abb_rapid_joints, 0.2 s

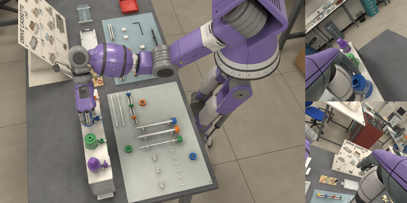R joints 119 24 -78 123 -100 102 -84, 355 3 479, 0 0 -100, 100 0 0, 96, tips 15 -12 123, 21 106 124, 4 106 125, -13 107 122. L joints 49 -2 14 68 -49 -106 84, 493 353 160, 0 0 -100, 30 -95 0, 33, tips 15 -22 124, 24 -70 126, 6 -70 125, -10 -43 56. Torso joints 533. Base. Camera 191 944 1141, 6 -57 -82, -99 -11 0
T_ROB_R: MoveAbsJ [119.4,24.4,-77.9,123.1,-100.0,102.3,-84.1], vmax, fine, tool0;
T_ROB_R: g_MoveTo 96.0;
T_ROB_R: Set_thumb [14.9,-12.1,123.1];
T_ROB_R: Set_index [21.1,105.6,124.2];
T_ROB_R: Set_middle [3.9,106.3,125.3];
T_ROB_R: Set_ring [-12.5,106.7,121.6];
T_ROB_L: MoveAbsJ [48.8,-1.5,13.7,68.0,-49.2,-106.1,83.8], vmax, fine, tool0;
T_ROB_L: g_MoveTo 32.7;
T_ROB_L: Set_thumb [14.6,-22.1,124.0];
T_ROB_L: Set_index [23.9,-69.9,125.6];
T_ROB_L: Set_middle [5.7,-69.7,125.0];
T_ROB_L: Set_ring [-10.4,-43.0,55.8];
Set_torso [532.8];
Set_base [0.0,0.0,0.0];

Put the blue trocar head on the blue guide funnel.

T_ROB_R: MoveAbsJ [119.5,24.3,-77.9,123.1,-99.9,102.4,-84.0], vmax, fine, tool0;
T_ROB_L: MoveAbsJ [42.5,-0.4,11.2,78.4,-44.1,-101.0,69.4], vmax, fine, tool0;
T_ROB_L: g_MoveTo 18.0;
T_ROB_L: Set_thumb [16.0,-43.1,118.2];
T_ROB_L: Set_index [22.3,-58.0,122.7];
T_ROB_L: Set_middle [5.6,-61.1,122.0];
Set_base [-0.1,0.0,0.0];
